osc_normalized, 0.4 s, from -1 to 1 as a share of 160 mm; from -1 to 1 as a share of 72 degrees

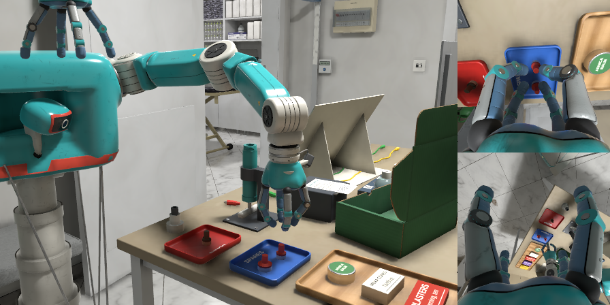R 418 27 410, 0 0 -100, 0 100 0, 126, tips 0 -73 123, 72 0 123, 0 72 123, -72 0 123. L 611 365 80, 0 2 -100, 50 86 2, 26, tips 0 20 123, 20 0 123, 0 -20 123, -20 0 123. Camera 1216 -155 410, -82 53 -23, 54 84 0

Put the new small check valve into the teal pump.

[0.000, 0.000, 0.000, 0.000, 0.000, 0.000, -1.00, 0.000, 0.000, 0.000, 0.000, 0.000, 0.000, 0.000, 0.000, 0.000, 0.000, 0.000, 0.000, 0.034, -0.055, -0.122, -0.004, -0.005, 0.000, 0.58, 0.000, 0.000, 0.000, 0.000, 0.000, 0.000, 0.000, 0.000, 0.000, 0.000, 0.000, 0.000]
